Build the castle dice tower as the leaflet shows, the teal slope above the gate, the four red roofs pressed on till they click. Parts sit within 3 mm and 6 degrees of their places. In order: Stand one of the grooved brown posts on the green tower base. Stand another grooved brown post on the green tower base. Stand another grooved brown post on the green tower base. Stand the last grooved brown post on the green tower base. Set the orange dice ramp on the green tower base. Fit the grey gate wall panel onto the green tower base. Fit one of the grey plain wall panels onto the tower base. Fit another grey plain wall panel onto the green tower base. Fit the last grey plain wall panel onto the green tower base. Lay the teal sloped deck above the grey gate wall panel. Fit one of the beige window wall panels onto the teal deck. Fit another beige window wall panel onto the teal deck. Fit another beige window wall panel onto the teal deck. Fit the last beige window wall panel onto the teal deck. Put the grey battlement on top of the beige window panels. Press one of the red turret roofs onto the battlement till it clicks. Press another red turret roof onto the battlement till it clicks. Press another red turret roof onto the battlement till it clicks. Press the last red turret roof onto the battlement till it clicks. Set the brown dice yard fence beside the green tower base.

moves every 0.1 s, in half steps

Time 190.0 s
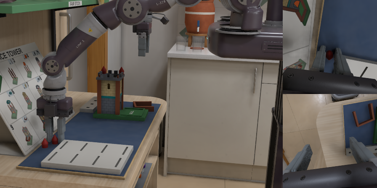C514 R500564680500600501486501401094e540452664 L436611543501600500599499486018e491511547

hold
hold
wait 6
L506480503
L512460505
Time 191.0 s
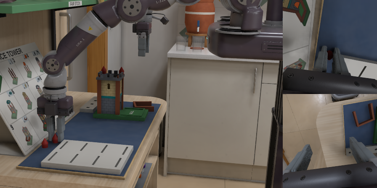C514 R499564680500600501486501401094e540452664 L436609543500600500599500486017e491510547

L530442515500496500500
L553434527500492500500
L571428538500488500500
L578428542501486497500
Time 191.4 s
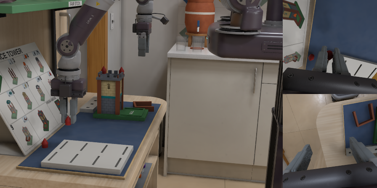C514 R500564680500600501486501401094e540452664 L447596549499600500600501493017e493488550

L581428543501486497500
L577428548501486497500
L569432562501486497500
L554440577501486497500
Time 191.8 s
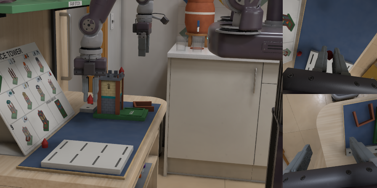C514 R500564680500600501486501401094e540452664 L462582560500600500600500503017e501469556

L534450594502484499500
L514458603502484499500
L500466611502486499500
L494470612500486500500
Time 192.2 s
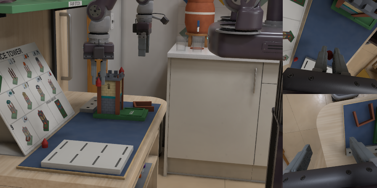C514 R500564680500600501486501401094e540452664 L464574581500600500599500513017e506462568

L493472611500486500500
L492472609502488499500
L493474604502488499500
L494480589503490501500
